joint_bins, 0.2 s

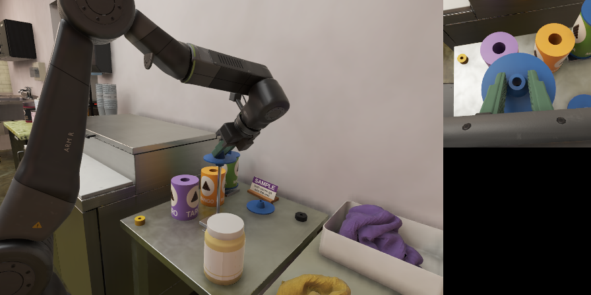R joints 30 28 70 44 91 -103, 527 -143 241, 24 66 -71, 94 -34 0, 26. Torso joints 279. Base. Camera -89 -456 438, 86 43 -26, 46 -89 4

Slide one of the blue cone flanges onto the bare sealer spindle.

128 132 134 128 120 121 32 128 128 128 128
